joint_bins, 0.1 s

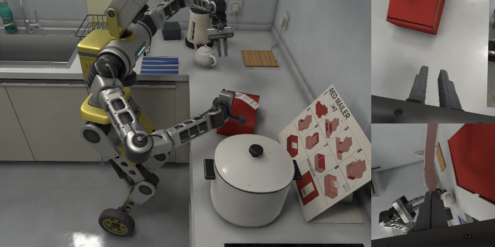R joints 61 45 -69 97 -40 33 18, 494 -15 171, 19 97 -16, -3 -16 -99, 0. L joints 120 72 -104 118 -75 78 -46, 410 257 209, 24 -25 -94, -97 0 -24, 18. Torso joints 355. Base. Camera 542 -1073 896, -17 75 -64, 97 24 2

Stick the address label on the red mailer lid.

127 119 130 114 132 147 118 0 122 112 128 118 129 124 133 41 128 128 128 128
